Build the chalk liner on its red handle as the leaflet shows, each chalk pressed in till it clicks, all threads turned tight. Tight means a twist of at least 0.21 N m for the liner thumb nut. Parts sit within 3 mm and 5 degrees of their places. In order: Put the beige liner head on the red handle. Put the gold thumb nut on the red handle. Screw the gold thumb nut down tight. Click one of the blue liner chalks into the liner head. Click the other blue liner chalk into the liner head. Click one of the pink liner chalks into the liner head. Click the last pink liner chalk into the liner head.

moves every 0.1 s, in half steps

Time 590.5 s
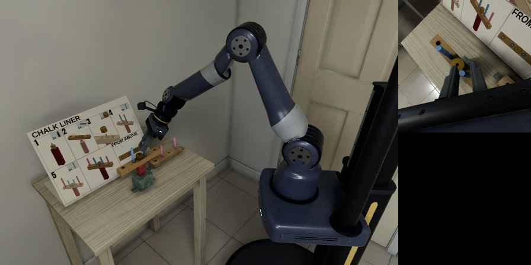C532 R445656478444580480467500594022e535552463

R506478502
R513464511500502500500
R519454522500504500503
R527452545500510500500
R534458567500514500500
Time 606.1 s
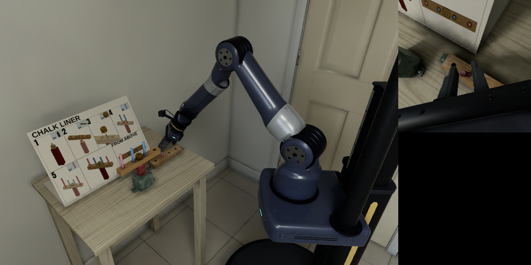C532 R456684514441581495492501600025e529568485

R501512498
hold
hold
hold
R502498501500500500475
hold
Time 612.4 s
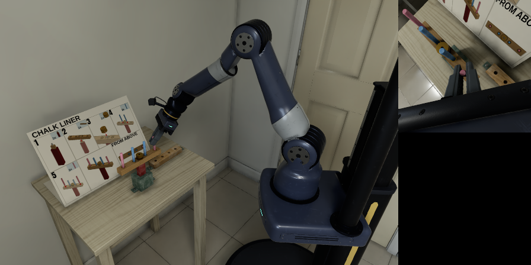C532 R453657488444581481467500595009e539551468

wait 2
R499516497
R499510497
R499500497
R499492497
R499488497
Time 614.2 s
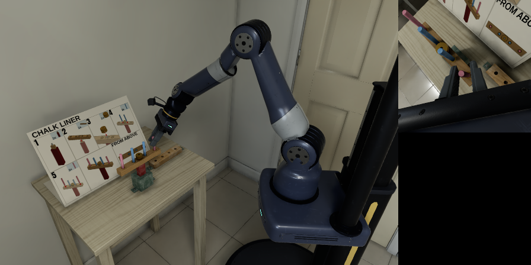C532 R453657488444581480467500594022e539551467

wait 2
R504490500
R506476500
R507458503
R511442504500500500540
R523434507500500500540
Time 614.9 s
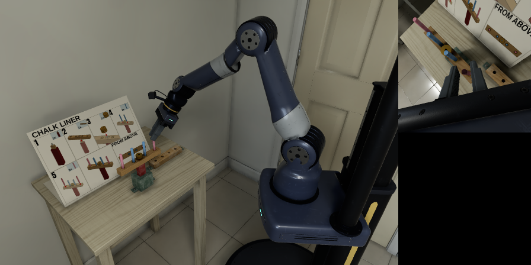C532 R454649488444581480467500594026e544548465

R534432511500500500540
R547440516500500500535
R555448519
R544464515
R529478509
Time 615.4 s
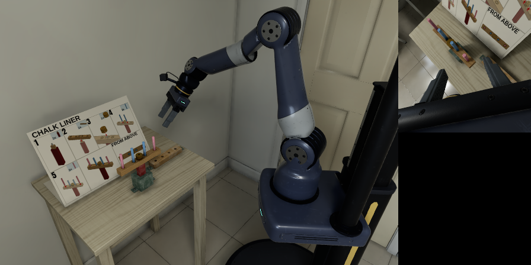C532 R466634492444581481467500594070e557542461

R514490503
R506496502
hold
hold
hold
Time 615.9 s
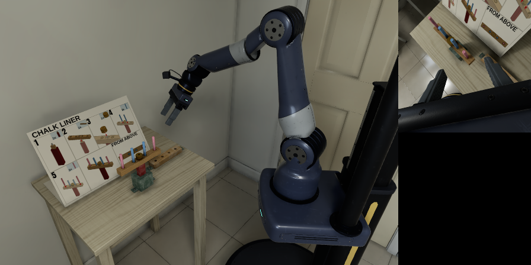C532 R468633493444581480467500594070e558541460

hold
hold
hold
hold
hold
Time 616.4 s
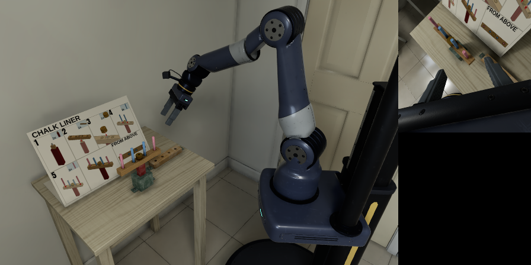C532 R468633493444581480467500594070e558541460

done
